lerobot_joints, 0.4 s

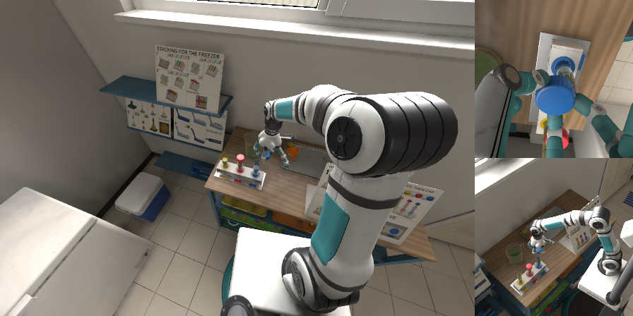R joints -17 17 109 -1 55 -111, 524 137 213, -2 -2 -100, -61 79 0, 35, tips 0 -21 147, 109 -35 132, 15 23 146, -16 24 146, -43 -14 147. Torso joints 740. Base. Camera 16 200 819, 60 10 -79, 16 -99 0
{"j1.pos": -16.6, "j2.pos": 17.0, "j3.pos": 109.3, "j4.pos": -0.6, "j5.pos": 55.3, "j6.pos": -110.7, "grip.pos": 22, "thumb_x.pos": 0.0, "thumb_y.pos": -21.0, "thumb_z.pos": 147.2, "index_x.pos": 108.7, "index_y.pos": -35.2, "index_z.pos": 131.7, "middle_x.pos": 15.2, "middle_y.pos": 23.1, "middle_z.pos": 145.8, "ring_x.pos": -15.8, "ring_y.pos": 23.7, "ring_z.pos": 146.5, "little_x.pos": -43.1, "little_y.pos": -13.8, "little_z.pos": 146.7, "t1.pos": 739.7, "forward.pos": 0.0, "left.pos": 0.0, "turn_left.pos": 0.0}

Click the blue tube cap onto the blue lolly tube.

{"j1.pos": -21.6, "j2.pos": 12.7, "j3.pos": 112.7, "j4.pos": -0.2, "j5.pos": 54.6, "j6.pos": -111.0, "grip.pos": 13, "thumb_x.pos": 0.0, "thumb_y.pos": 2.2, "thumb_z.pos": 134.1, "index_x.pos": 109.1, "index_y.pos": -35.6, "index_z.pos": 131.3, "middle_x.pos": 5.4, "middle_y.pos": 7.0, "middle_z.pos": 136.7, "ring_x.pos": -5.7, "ring_y.pos": 6.5, "ring_z.pos": 136.9, "little_x.pos": -43.9, "little_y.pos": -14.1, "little_z.pos": 147.4, "t1.pos": 739.6, "forward.pos": 0.0, "left.pos": -0.1, "turn_left.pos": 0.0}
